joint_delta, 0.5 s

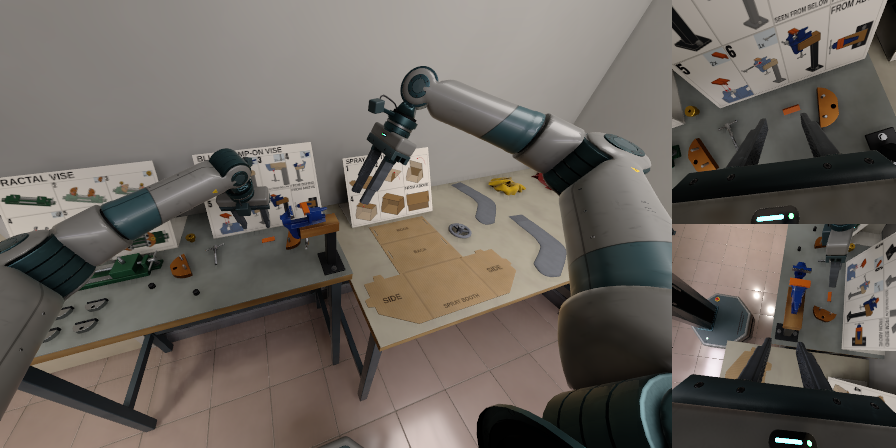R joints 97 53 -79 98 114 -87 -43, 604 -241 1165, -1 44 -90, 100 1 0, 46. L joints 81 19 -78 84 -118 87 53, 759 53 1011, 37 -3 -93, -17 -98 -4, 62. Torso joints 750. Base. Camera 139 -26 1485, 73 -23 -64, -30 -96 0

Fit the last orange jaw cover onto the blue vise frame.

L483465495471440490611500 B500500500
